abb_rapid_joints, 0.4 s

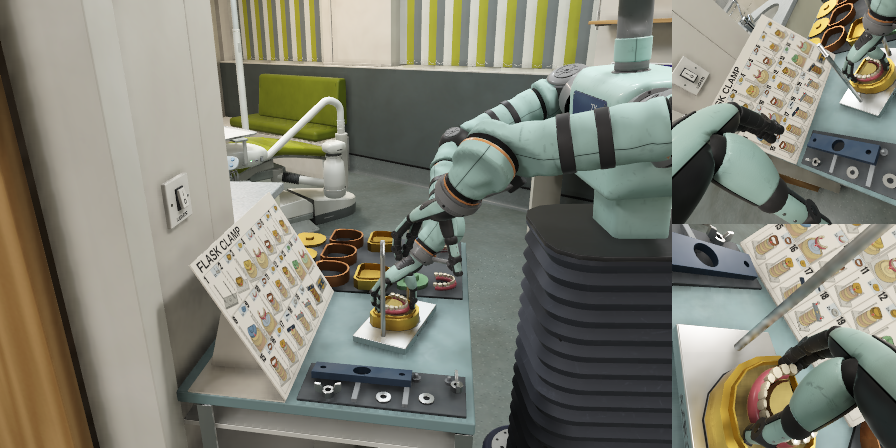R joints 73 8 -92 73 46 -70 109, 482 111 819, 7 1 -100, 96 26 7, 62, tips 13 2 105, 18 75 106, 3 77 106. L joints 50 104 -54 107 135 -51 -18, 437 400 1059, 0 0 -100, -77 64 0, 81, tips 13 10 103, 18 -89 104, 3 -90 105. Torso joints 298. Base. Camera 500 1138 1396, 10 -93 -35, -100 -9 -4
T_ROB_R: MoveAbsJ [73.2,8.2,-92.1,72.8,46.5,-70.5,108.6], vmax, fine, tool0;
T_ROB_R: g_MoveTo 61.6;
T_ROB_R: Set_thumb [12.9,1.9,105.1];
T_ROB_R: Set_index [17.5,75.3,105.8];
T_ROB_R: Set_middle [3.3,76.9,105.5];
T_ROB_L: MoveAbsJ [50.2,104.2,-54.4,106.7,134.6,-51.2,-18.5], vmax, fine, tool0;
T_ROB_L: g_MoveTo 80.6;
T_ROB_L: Set_thumb [12.7,10.3,103.3];
T_ROB_L: Set_index [17.8,-89.1,104.2];
T_ROB_L: Set_middle [3.5,-89.6,105.2];
Set_torso [297.7];
Set_base [0.0,0.0,0.0];

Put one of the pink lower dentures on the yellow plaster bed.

T_ROB_R: MoveAbsJ [73.2,8.2,-92.2,72.9,46.2,-70.4,108.7], vmax, fine, tool0;
T_ROB_R: g_MoveTo 66.2;
T_ROB_R: Set_thumb [12.9,-0.4,105.0];
T_ROB_R: Set_index [17.7,77.8,105.9];
T_ROB_R: Set_middle [3.2,79.1,105.6];
Set_base [0.1,-0.2,0.0];
